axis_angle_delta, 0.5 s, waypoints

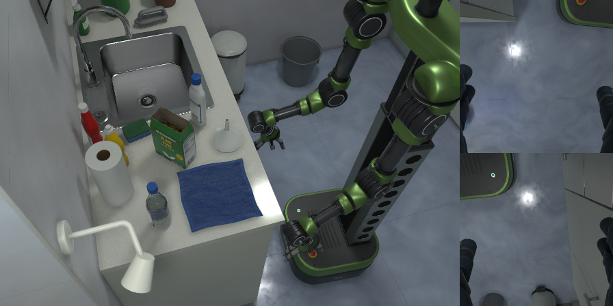R 363 -221 804, 0 0 -100, 100 0 0, 126, tips 0 -75 146, 12 74 147, -12 74 147. L 346 318 804, 0 0 -100, -100 0 0, 126, tips 0 75 145, 12 -74 147, -12 -74 147. Camera 793 910 2462, -12 -56 -82, -98 19 1

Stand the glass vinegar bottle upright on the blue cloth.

right rotation: 0.24 -0.97 0.04 0.1
left position: 3.4 1.9 3.8; rotation: -0.36 -0.81 0.46 12.5; gripper: 11.8; thumb: 0.0 -0.8 0.0; index: 0.0 0.8 0.0; middle: 0.0 0.8 0.0
